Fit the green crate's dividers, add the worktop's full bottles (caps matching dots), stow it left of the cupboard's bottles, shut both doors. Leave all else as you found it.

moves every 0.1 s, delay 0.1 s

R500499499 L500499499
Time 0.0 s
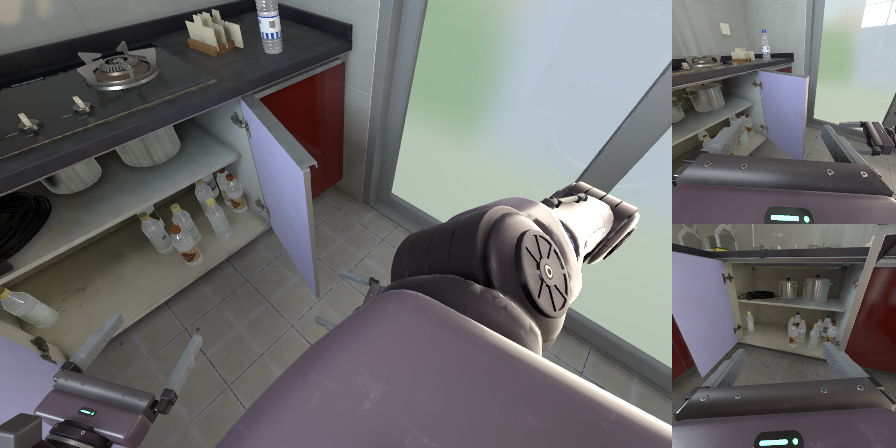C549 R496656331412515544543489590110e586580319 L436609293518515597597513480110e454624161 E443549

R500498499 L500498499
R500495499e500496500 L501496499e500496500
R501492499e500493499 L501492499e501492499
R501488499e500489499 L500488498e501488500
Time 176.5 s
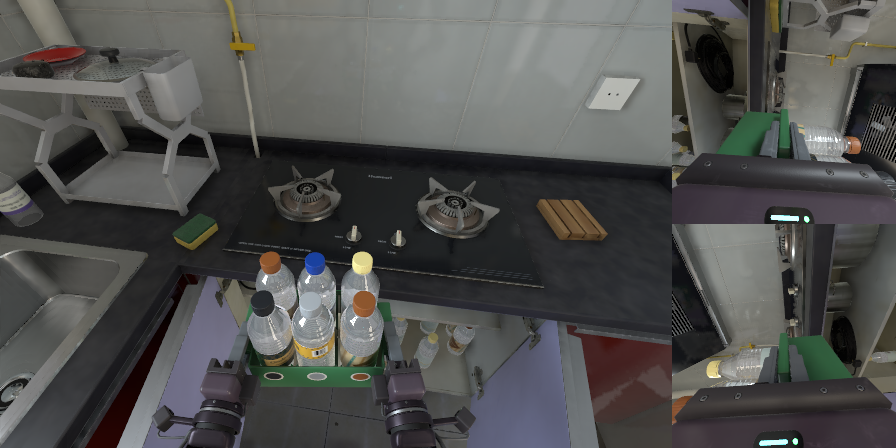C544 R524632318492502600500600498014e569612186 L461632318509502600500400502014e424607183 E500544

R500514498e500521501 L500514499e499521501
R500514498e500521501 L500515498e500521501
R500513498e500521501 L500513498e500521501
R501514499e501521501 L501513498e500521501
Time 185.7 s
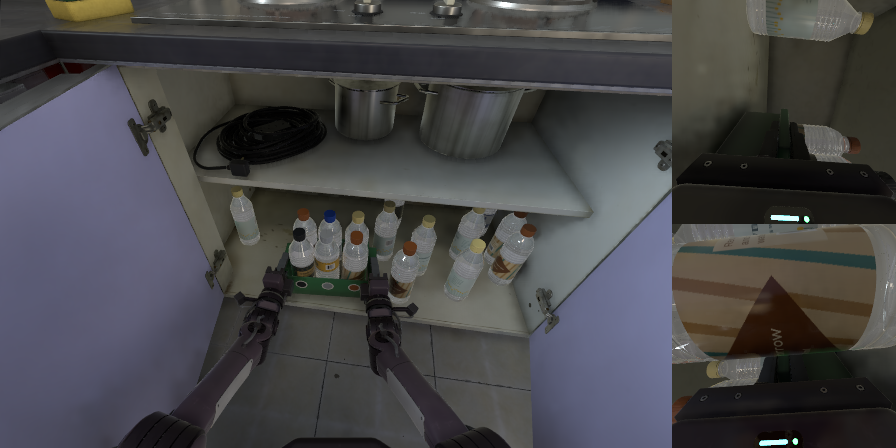C544 R527674391499500600500600500014e545623263 L464674395516500599500400500014e444622267 E500544

hold
hold
R500495499500500500500 L500495499501500500500
hold
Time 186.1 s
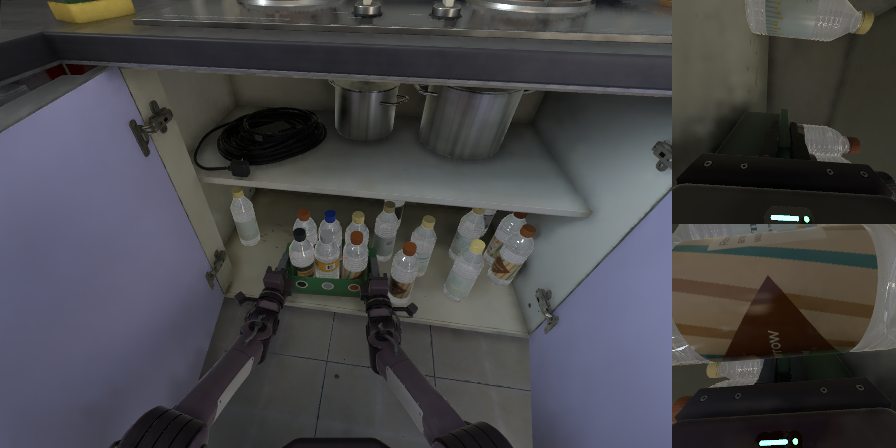C544 R527674391499500600500600500014e545623263 L464674395516500599500400500014e444622267 E500544

hold
R500495500
R500498500500500500522 L500498500500500500522
hold
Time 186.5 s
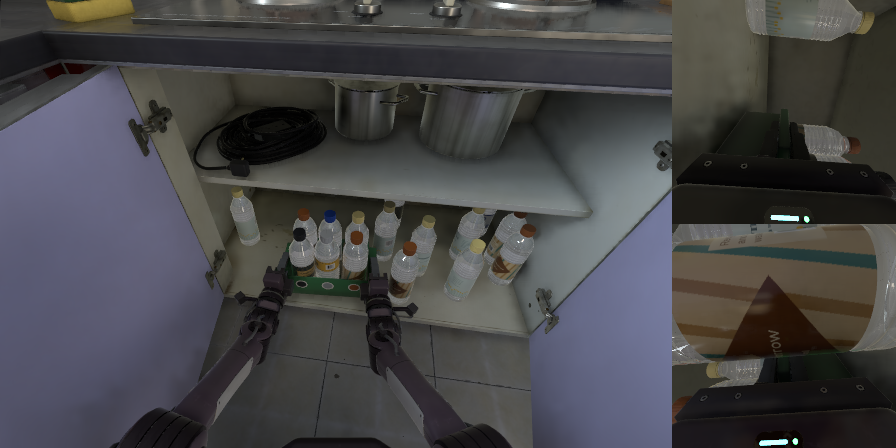C544 R527674391499500600500600500014e545623264 L464674395516500599500400500014e444622267 E500544

hold
hold
L500499499
R501504498
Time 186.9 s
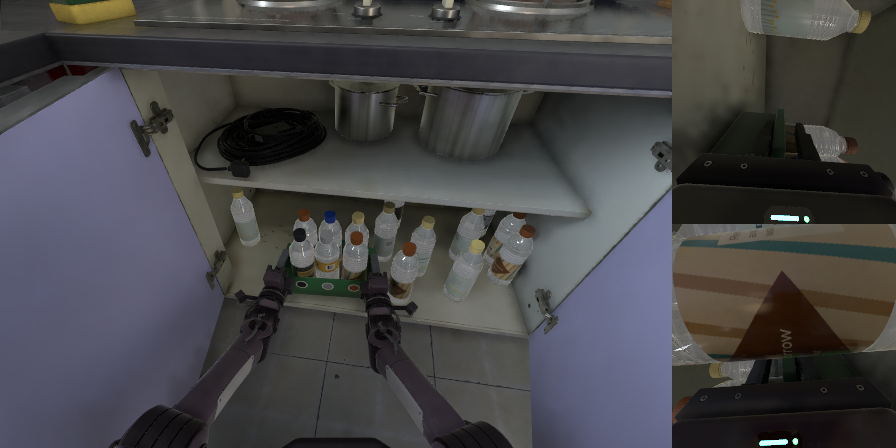C544 R527674392499500600500600500036e545623264 L464674396516499599500400499036e444622268 E500544

R501502498500500500500
R500500499501500500500
Re502496508
hold
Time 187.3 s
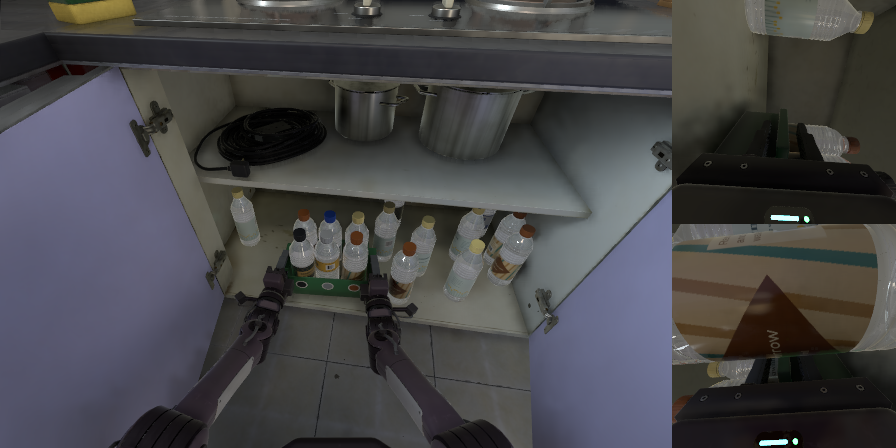C544 R527674391499499600500600501036e545623265 L464674396516500599500400500036e444622268 E500544

Re504496509
hold
R503498492e507502498 L498499492501500500500
R504500478e517511480 L494500479
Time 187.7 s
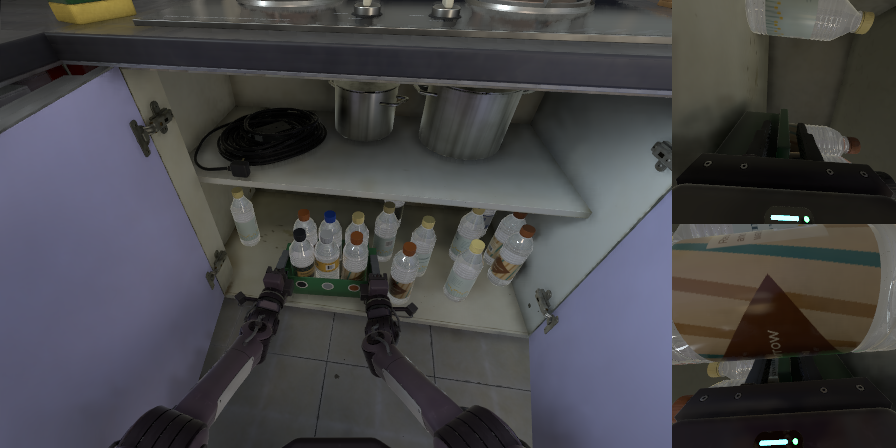C544 R528674390499499600500600501036e548622267 L464675394516499599500400500036e444623267 E500544

R504500469e522516467 L492499470501499500500
R503497468e522514465 L492497468
R502496476501499500500e516508475 L493496476
R501497489e506502489
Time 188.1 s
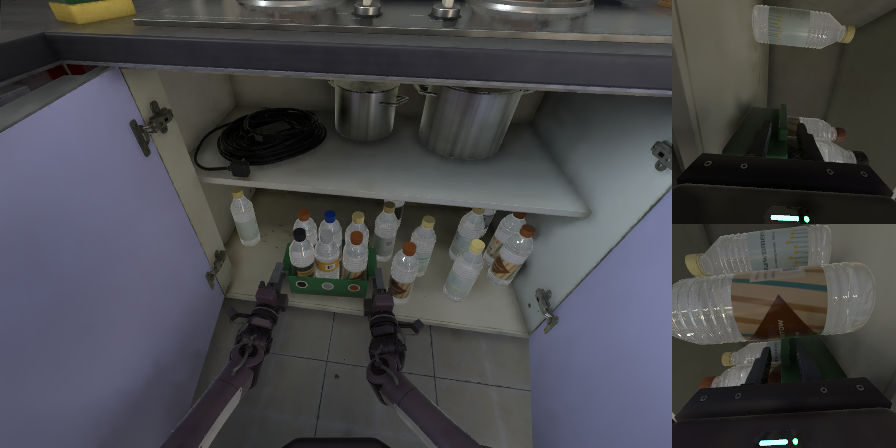C544 R529674378498499600500600501036e557628254 L460674382515499599500400499036e439628251 E500544

L500498499
R500499500
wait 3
L500499500
R500499500
hold
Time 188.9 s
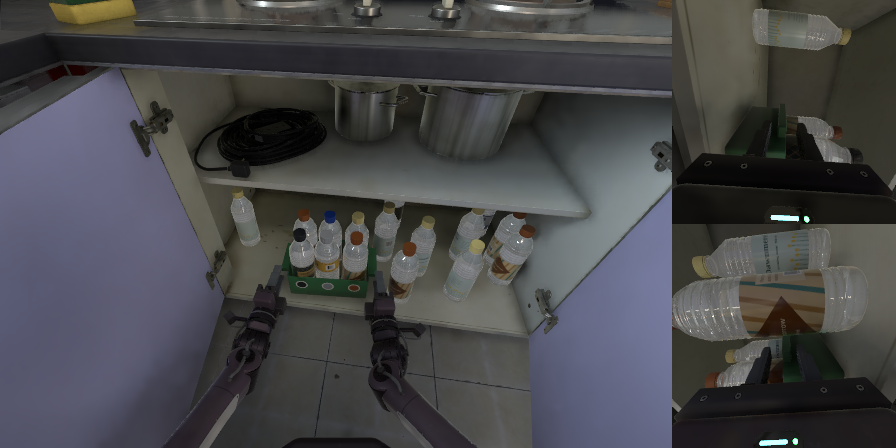C544 R529674377498499600500600501036e557628253 L460674382515499599500400499036e439628251 E500544

L500499500
R500499500
hold
Re503499505
Re506497509
Re506497510
Re505497510
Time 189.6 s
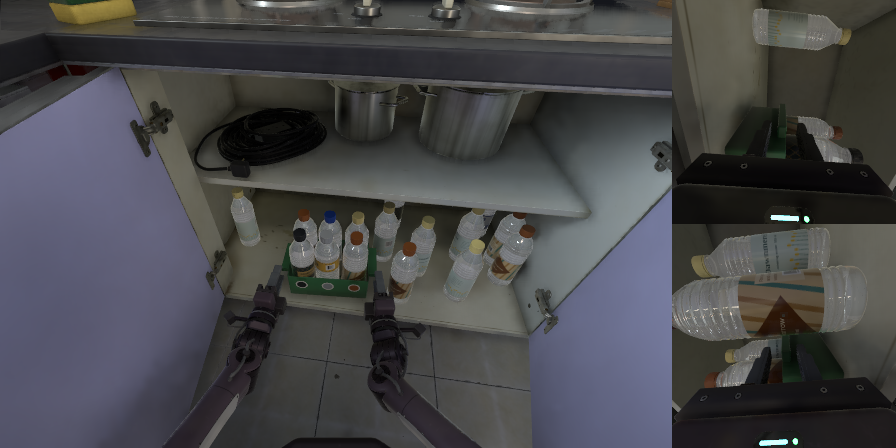C544 R529674377498499600500600501036e559628256 L460674382515499599500400499036e439628251 E500544

hold
R500499500
hold
hold
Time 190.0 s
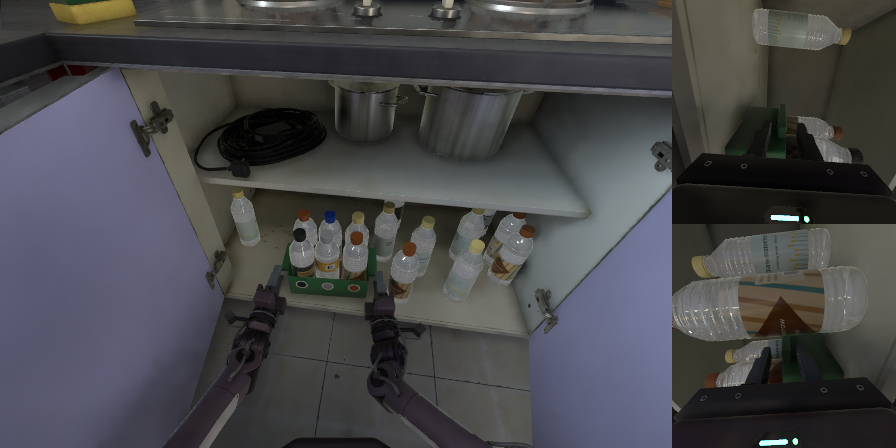C544 R529674377498499600500600501036e560627257 L460674382515499599500400499036e439628251 E500544

B498500500
B489501500
B475502500
B463503500
B460503500
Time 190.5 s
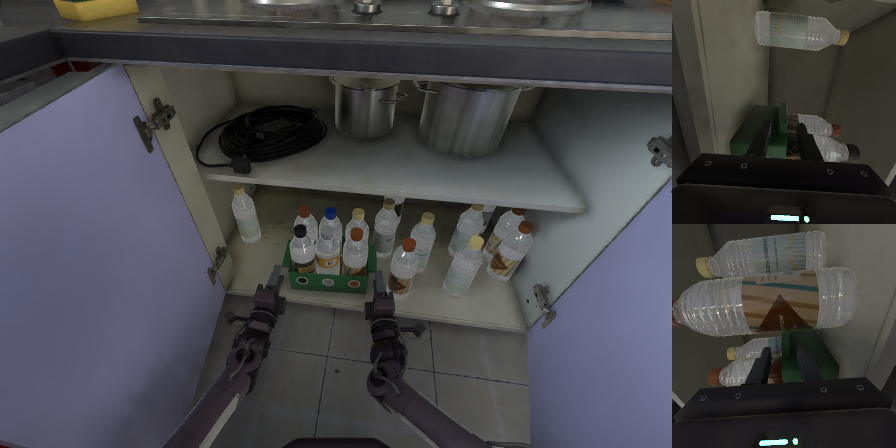C544 R529674377498499600500600501036e560627254 L460674381515499599500400499036e438628248 E500544

B467502500
B483501500
B492499500
B488495500
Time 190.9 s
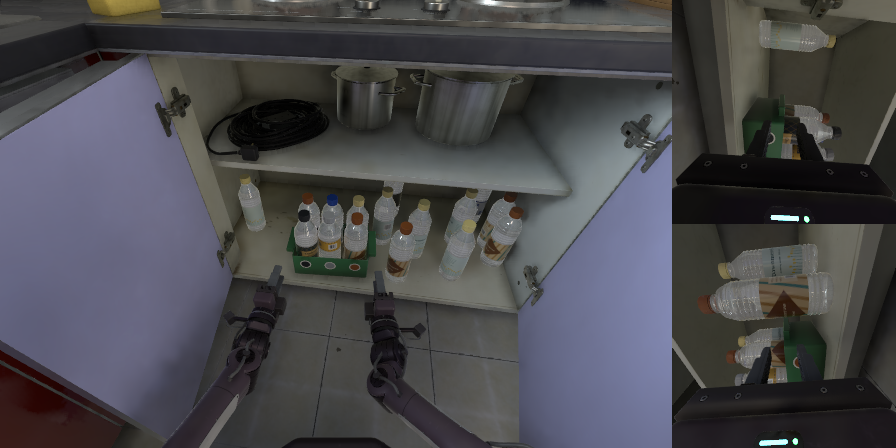C544 R529674378498499600500600501036e560627258 L460674382515499599500400499036e439628252 E500544

B475490499
L500496499 B462486499
B452483499
B446480498
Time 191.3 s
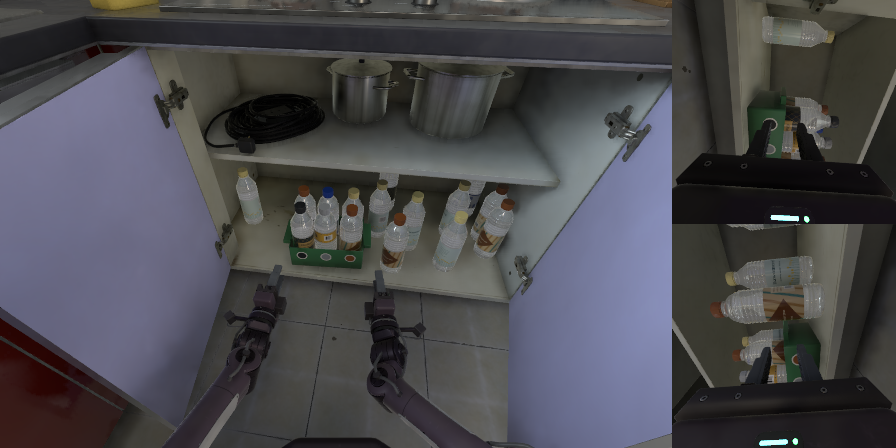C544 R529674377498499600500600501036e562627254 L460674382515499599500400499036e440628248 E500544

B444479498
B444480498
B446481498
B452483498
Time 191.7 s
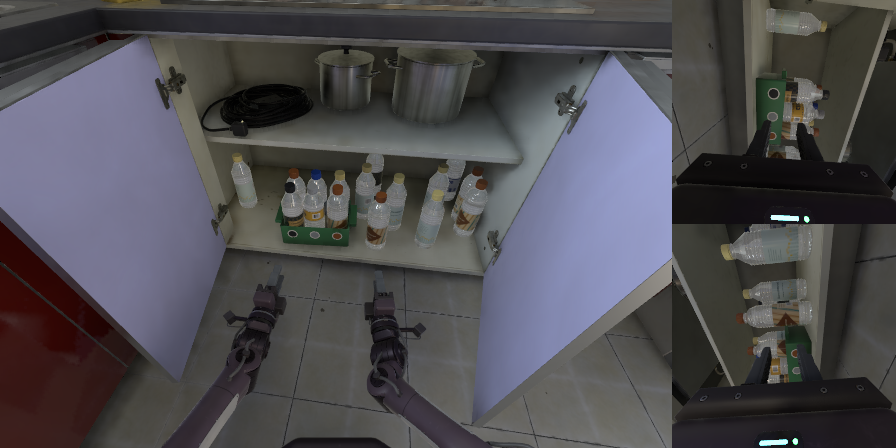C544 R529674377498499600500600501036e561627255 L460674382515499599500400499036e440628248 E500544

B461486498
B471489499
B483493500
B494498500
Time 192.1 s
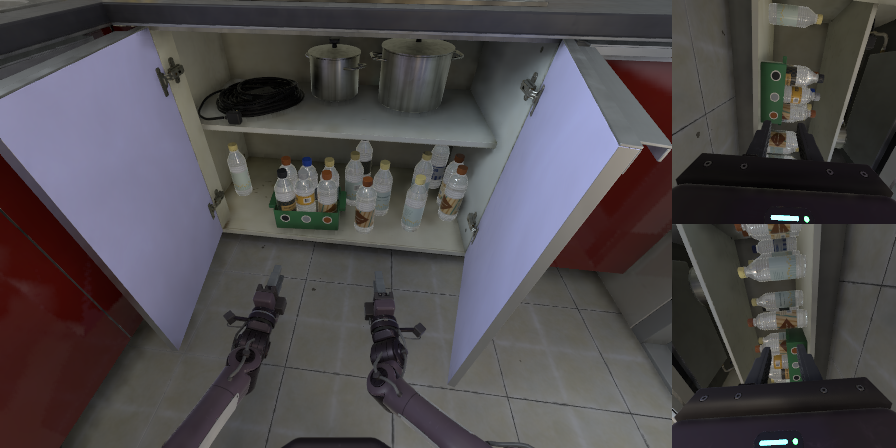C544 R529674378498499600500600501036e560627257 L460674382515499599500400499036e439628251 E500544

hold
hold
hold
hold
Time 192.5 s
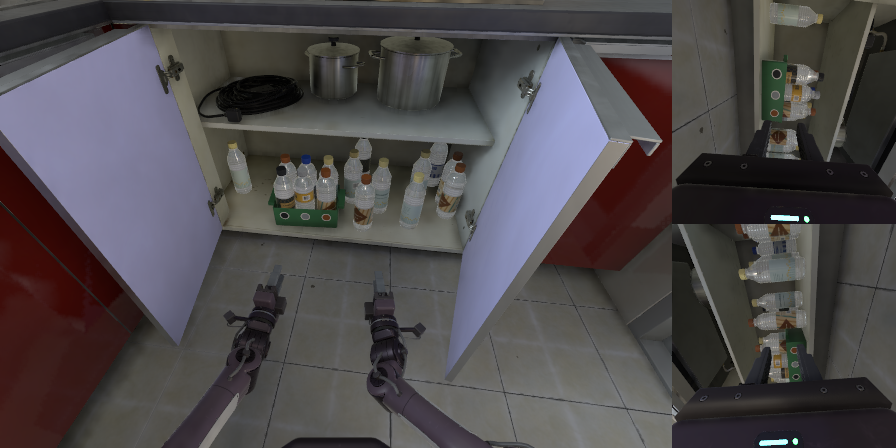C544 R529674377498499600500600501036e560627257 L460674382515499599500400499036e439628251 E500544

hold
R502486492498500496492 L494487491499500505491
R504472483495501491480 L488474482498501510478
R505463475492501488500 L484465476497501513500
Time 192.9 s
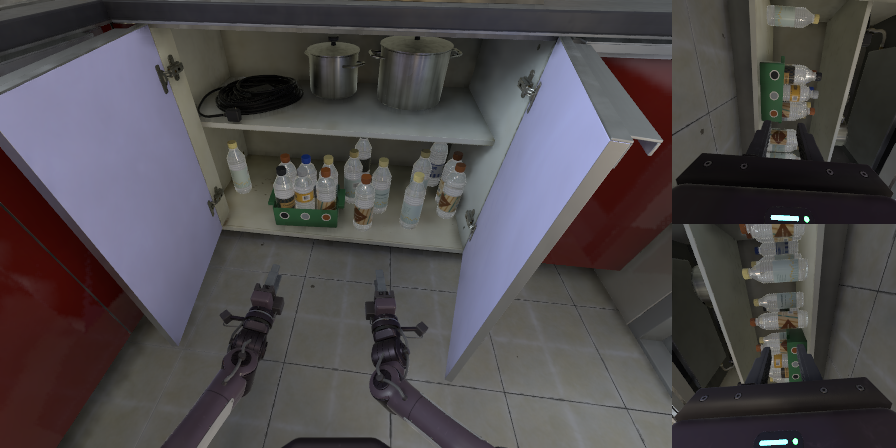C544 R530670375498501600505600499036e564627255 L458670379515501599505400500036e436629248 E500544

R504459472491501487476 L482462472497501515464
R505459469492500486500 L480463468497501516500
R506462465492500485495 L477468465497501517500
R507468460492501487500 L474475462497501515500
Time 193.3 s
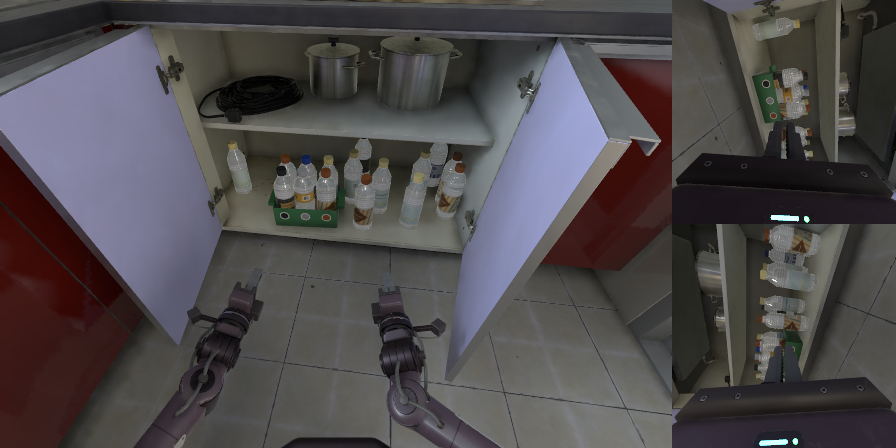C544 R533651359501517599529594483000e587624243 L448653364515512598532405506000e415624226 E500544

R508476455493501489500 L472482459498501512500
R509485451495501490500 L471489457499501511500e471473462
R510491449496501491500 L469494457499501511500e474469463
R511494448496501492500 L468496457498501511500
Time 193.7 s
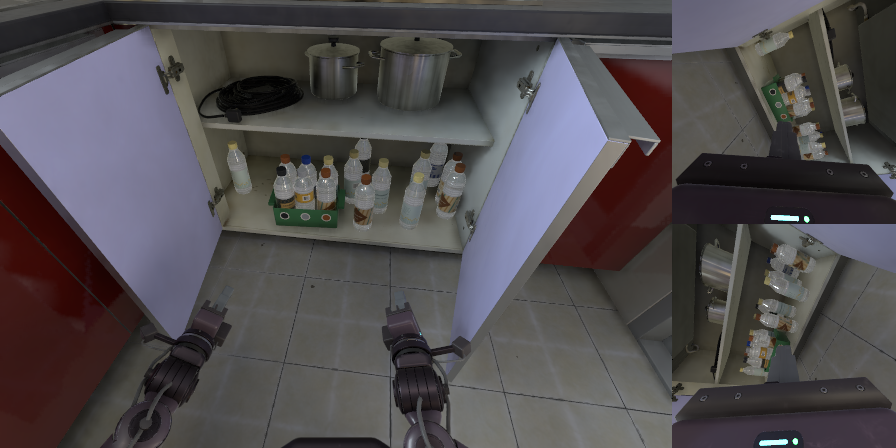C544 R536644338505526596543586474000e596620232 L435648345514518597549413509000e401612210 E500544

R514495449495501492500 L467496457498500511500
R521496452495501491500e514485466 L463496462498500512500
R529497456496501491500e516479460 L457497468498501512500
R538498464496502492500e524470468 L451498478498501512500
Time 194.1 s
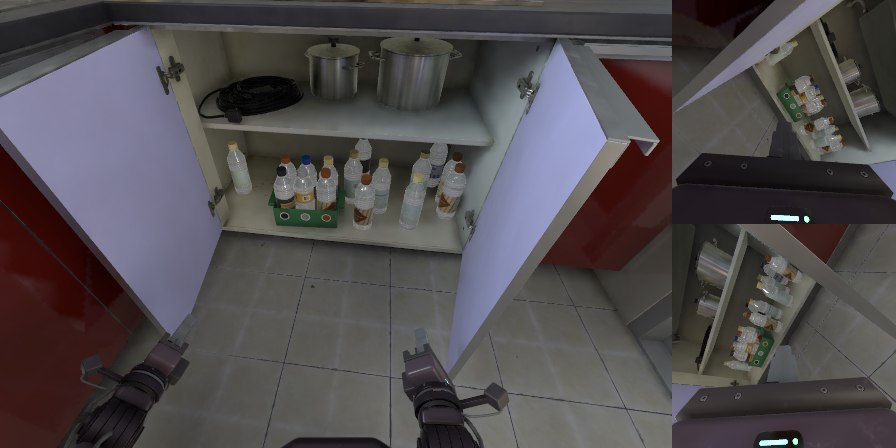C544 R546642316510533594554578467000e604612217 L419647327512525596564424512000e390592198 E500544

R545499471496502493500e533461483 L447499488498500512500
R549500476497501493500e536453489 L444500494498500512500e490478497
R550501480497501493500e536449499 L444501498498500512500e499492494
R548500487497501494500e533450514 L448500504498500512500e506506493
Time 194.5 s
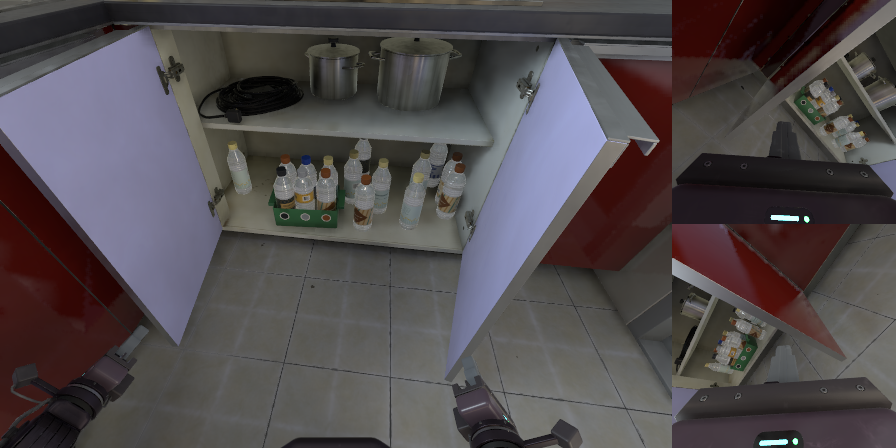C544 R567642305515538591562569462000e619592213 L396647324508530595577437514000e386582196 E500544

R543500497497501495500 L454500509498500510500e508513497
R531500512 L472500519499500506500e501515510
R518499525 L491499528
R512499531 L500499532
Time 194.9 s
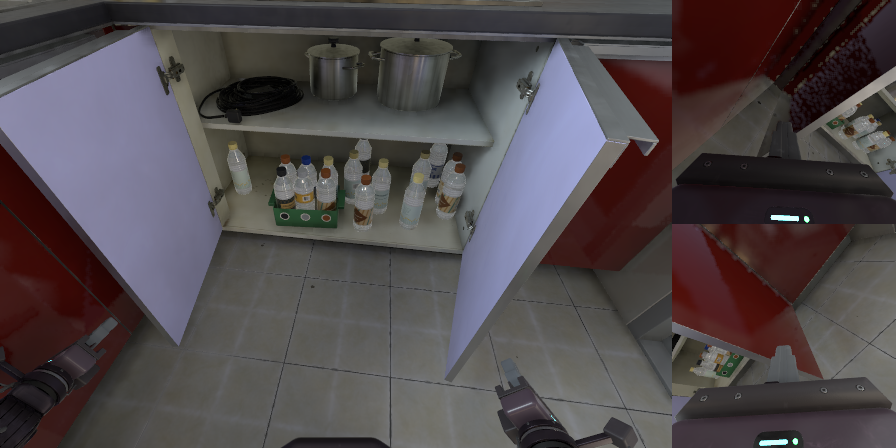C544 R580642309517539590564565460000e628578222 L383647332505533594583446515000e386588200 E500544

R509499531 L504499531
R496499528 L514498525
R481499525 L526498518
R468499522 L538498510500501500500
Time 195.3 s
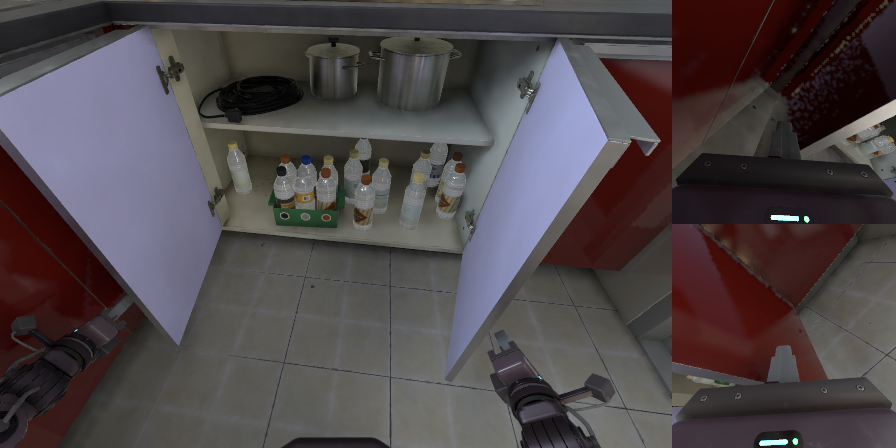C544 R578642322517539590564565459000e625586223 L389647344505533594583445515000e385593209 E500544

R459500521500499500500 L547499505
R455500522 L552499505
R455499524 L551499507
R457499527500499500500 L549499510500501500500
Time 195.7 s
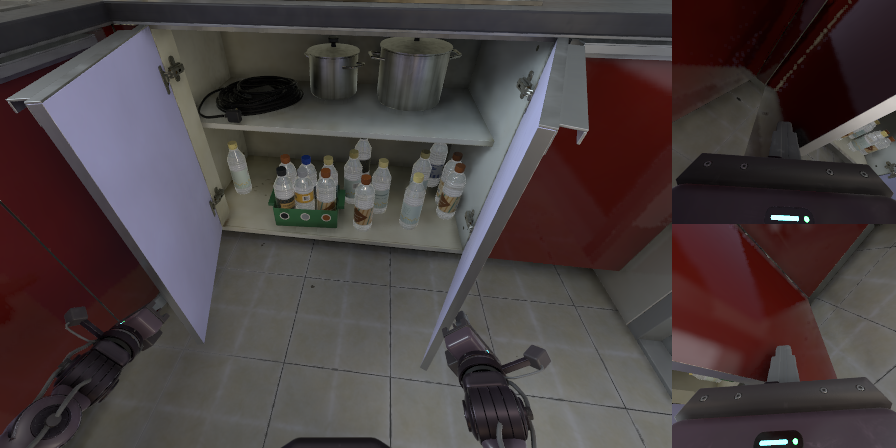C544 R559642333517539590565565460000e607611224 L411647347505533594583446514000e389601211 E500544

R460498529500498500500 L549498512
R462498532 L549498515
R465499535 L548498517500501500500
R468499537 L544499522e527527523
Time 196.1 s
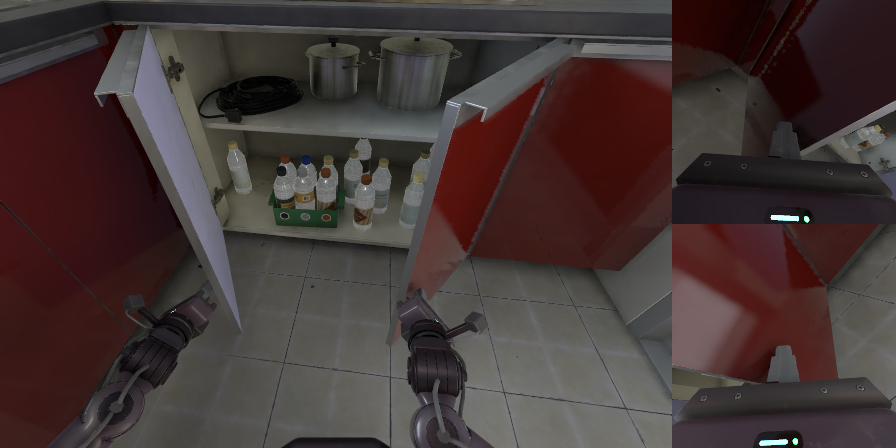C544 R542642347516539591565565460000e588624235 L432647354506533594583446514000e398612219 E500544

R472498540500499501500 L542499527501501500500e529526528
R476498542500498501500 L541498530501502500500e528523532
R479499543 L538498532e528519534
R482499542500499500500 L535498535e529514537
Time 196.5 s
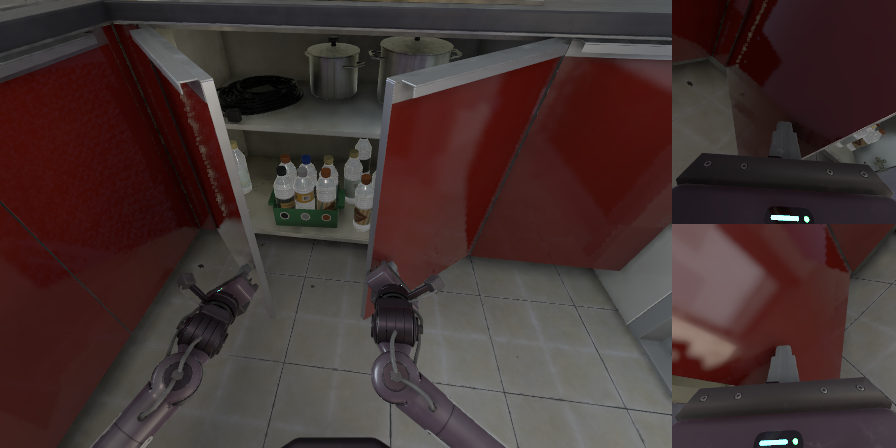C544 R530641366514540591566565461000e574627250 L450646367508533594583446512000e411623233 E500544

R485499541 L533498537500501500500e529510538
R488499539 L529498536
R491499537 L524498535
R493498534500499500500 L521498534500501500500
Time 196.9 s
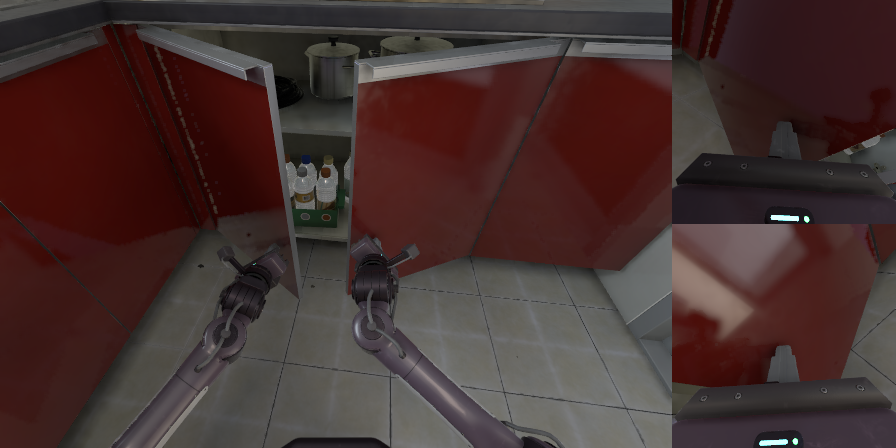C544 R524641384514540591566565462000e564625263 L463646384508533594583446511000e423626250 E500544

R496499532 L519499533
R498499530501499501500 L515499531
R499499528 L512498529
R500499527500499500500 L511498528500501499500
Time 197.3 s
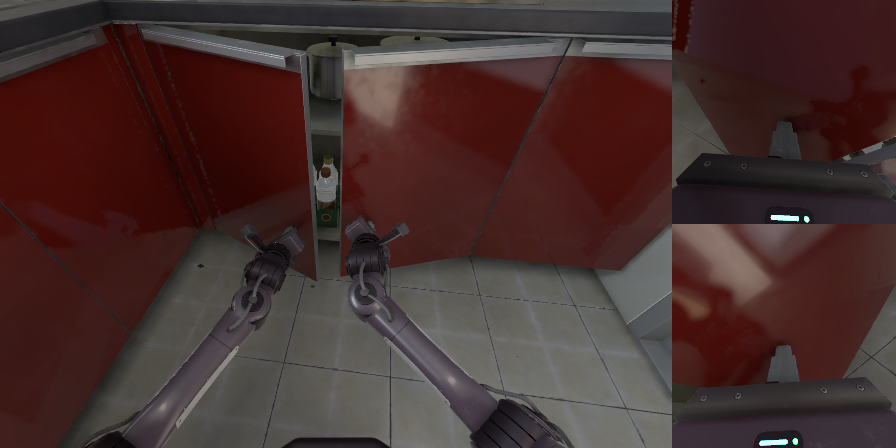C544 R522641396513539591566565463000e560622270 L470646397509533594584446511000e429624260 E500544

R500499525 L510499527
R501498522 L508499525
R502498520 L506498522
R502498519 L505498520
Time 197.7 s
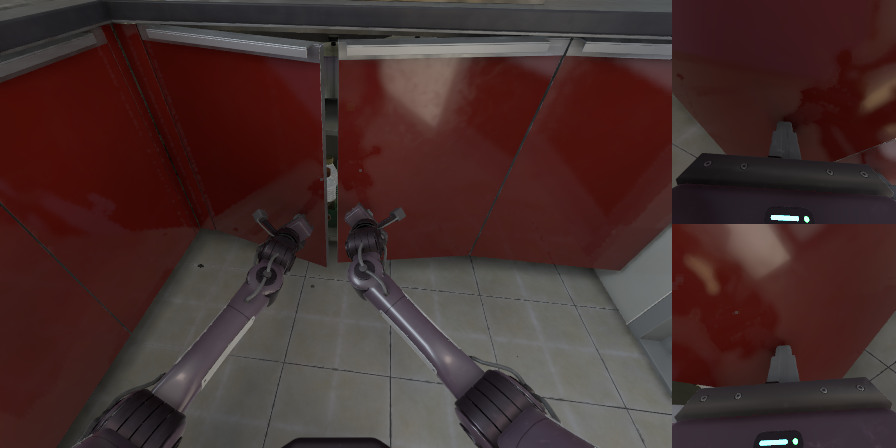C544 R522641408512539591567565463000e555616279 L475646410510533594583445510000e437618274 E500544

R502499518 L503499519
R502499518500499500500 L503498519500501500500
R501499517 L503498519
R501498510 L503498519
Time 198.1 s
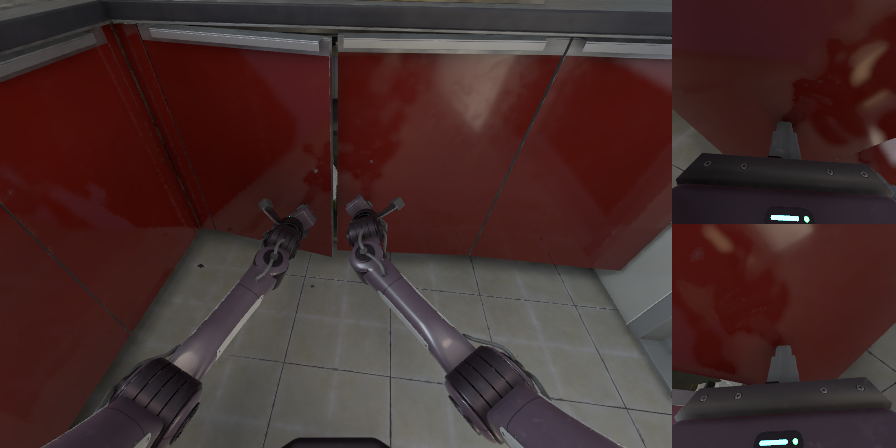C544 R523641417512539591567565464000e551610285 L476646419511533594583445509000e442612282 E500544

L503499517
L502498510
hold
hold
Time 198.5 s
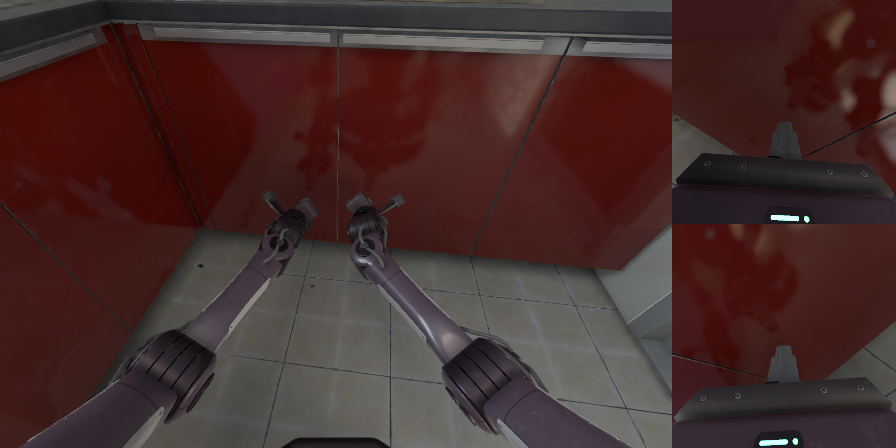C544 R523641418512539591567565464000e551610286 L477645424511533594583445509000e445608288 E500544

hold
hold
R499495488500500500512 L498495487500500501512e494512488
R498492475500500500528 L497492474500500501528e486523475
R496490466 L496490466500500500500e481525469
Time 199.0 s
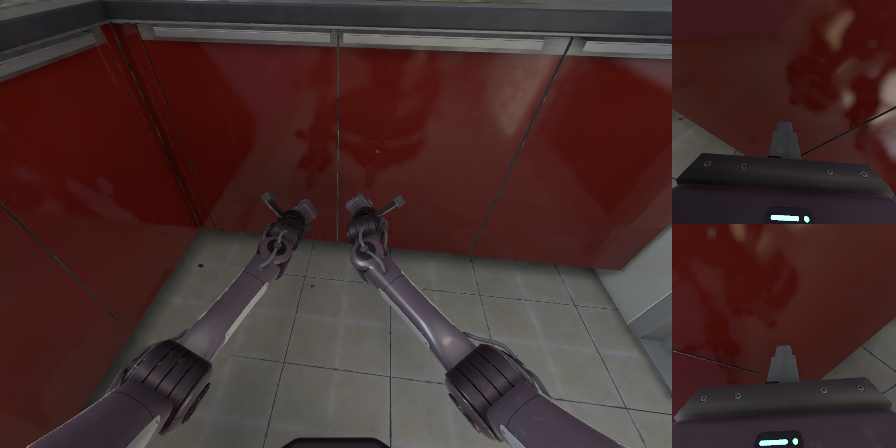C544 R523639412511540591567565464000e554613282 L476644418511533594584446509000e442613281 E500544

R496488462500500500540 L495488463500500500540e479522467
R496487461500500500531 L495488460500500500538e480519467
R495488461500500500528 L496488461500500500535e482515468
R495490465e507510482 L496489466
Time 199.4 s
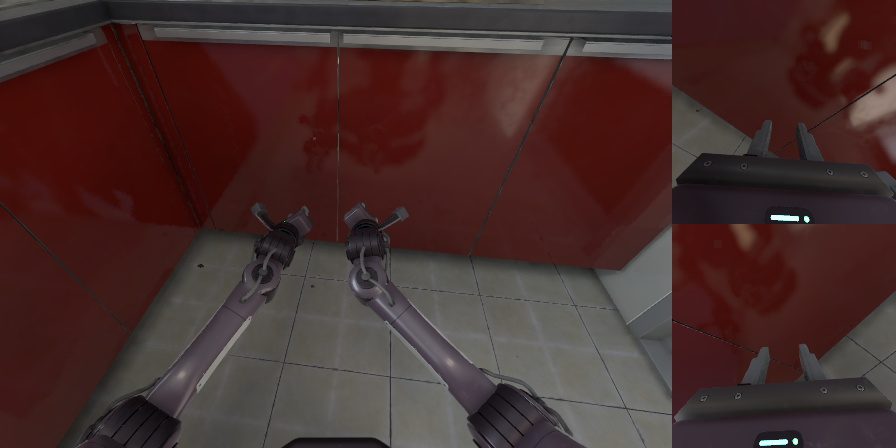C544 R521634397511540591567565464049e559619274 L474639403511533594584446510042e435620270 E500544

R497492472500501500504 L496491472501500500511
R498494480 L498494480
R499496488 L499496487
R499498494
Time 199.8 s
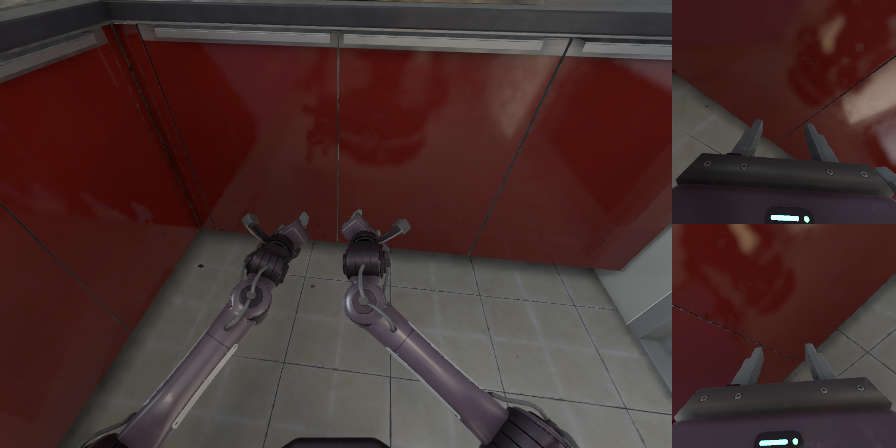C544 R519631386511540591567565463060e563623268 L473636392511533594584446509060e428624259 E500544

L500499498
hold
hold
hold
